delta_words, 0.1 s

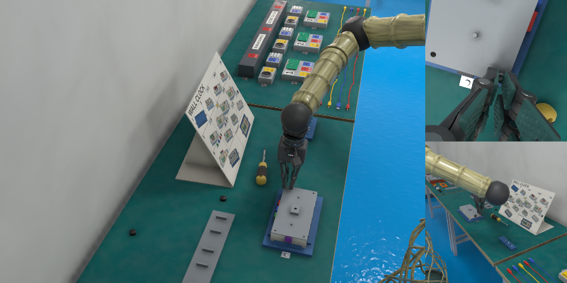R 239 1041 1254, 0 100 1, -96 0 27, 7. Base. Camera 1105, 0 58 81, 100 0 0

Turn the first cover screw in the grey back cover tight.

R right 1 down 2 away 2 tipaway 0 open 10 B500500500
